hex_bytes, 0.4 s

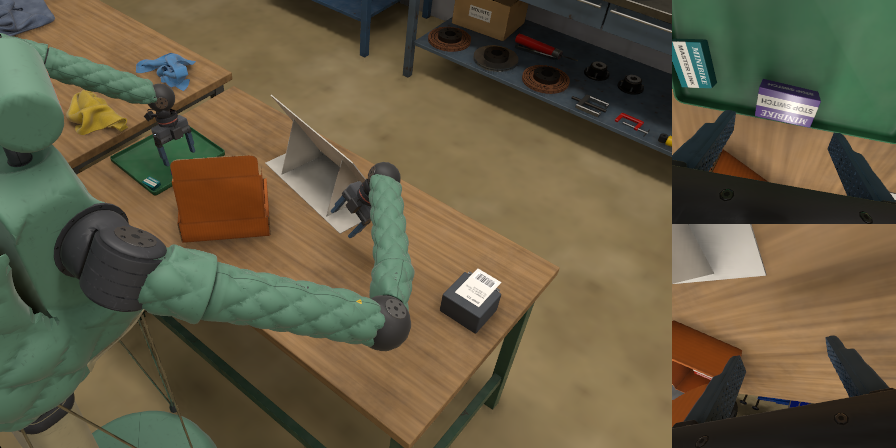R 34 1355 1345, -50 86 6, 56 38 -74, 80. L -505 1392 1685, 14 98 -15, 71 1 71, 92. Base. Camera 2251, 1 71 70, 100 -1 0

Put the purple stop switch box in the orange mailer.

80580080280080080045F87C81DA407F281280835E800800800
